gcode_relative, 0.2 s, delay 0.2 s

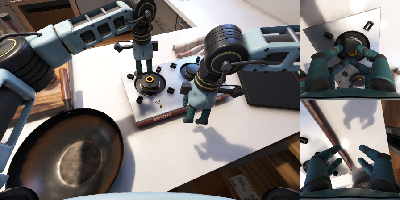R 341 -130 150, 1 1 -100, -99 11 -1, 41, tips 19 -29 131, 19 29 131, -19 28 131, -19 -28 131. L 524 22 146, 0 -2 -100, 99 11 -1, 29, tips 19 22 131, 19 -23 131, -19 -7 126, -19 7 127. Base. Head 0 55. Camera 126 -1 522, 57 0 -82, 0 -100 0

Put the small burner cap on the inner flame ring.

T1 G91 G1 X0.0 Y0.0 Z0.0 A0.0 B0.0 C0.0 S41.1
T2 G91 G1 X1.5 Y-5.4 Z-6.3 A0.0 B0.2 C-0.6 S14.2
T2 M100 (thumb) 0.0 -0.5 -1.2
